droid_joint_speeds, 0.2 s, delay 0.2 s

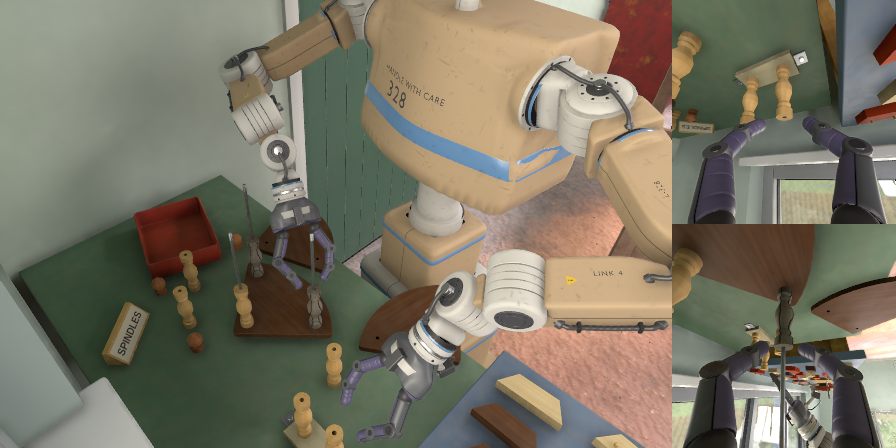R joints 69 14 -80 95 -54 -17 -11, 386 62 143, 13 63 -77, -98 22 1, 33, tips 0 -26 146, 0 24 146. L joints 70 66 -86 117 -42 -34 20, 471 325 143, 63 -14 -77, 22 98 0, 42, tips 0 30 146, 0 -29 147. Torso joints 513. Base. Camera 687 589 802, -42 -62 -66, -83 56 0

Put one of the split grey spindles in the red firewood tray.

[-0.04, -0.07, -0.04, -0.12, 0.07, 0.00, -0.08, 0.71, 0.000, 0.000, 0.000, 0.000, 0.000, 0.000, 0.00, 0.00, 0.00, 0.00, 0.00, 0.00, 0.00, 0.66, 0.000, 0.000, 0.000, 0.000, 0.000, 0.000, 0.000, 0.000, 0.000, 0.00]
